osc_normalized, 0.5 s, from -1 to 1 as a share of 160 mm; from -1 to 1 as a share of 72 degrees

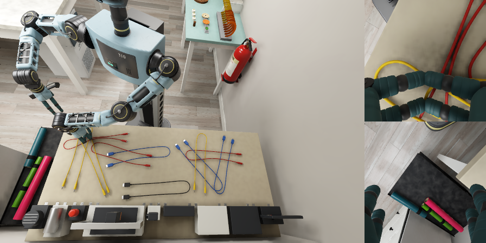R 361 -341 100, 0 0 -100, 43 90 0, 112, tips 19 -66 131, 19 66 131, -19 66 131, -19 -66 131. L 408 -99 13, -17 11 -98, 56 83 0, 0, tips 19 5 108, 19 -6 108, -19 -6 108, -19 6 108. Base. Camera 561 454 984, -46 -10 -88, -43 89 13

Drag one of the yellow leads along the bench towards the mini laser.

[0.000, 0.000, 0.000, 0.000, 0.000, 0.000, -1.00, 0.000, 0.000, 0.000, 0.000, 0.000, 0.000, 0.000, 0.000, 0.000, 0.000, 0.000, 0.000, -0.009, -0.020, -0.042, 0.000, 0.000, 0.000, 1.00, 0.000, 0.000, 0.000, 0.000, 0.000, 0.000, 0.000, 0.000, 0.000, 0.000, 0.000, 0.000, 0.000, 0.000, 0.000]
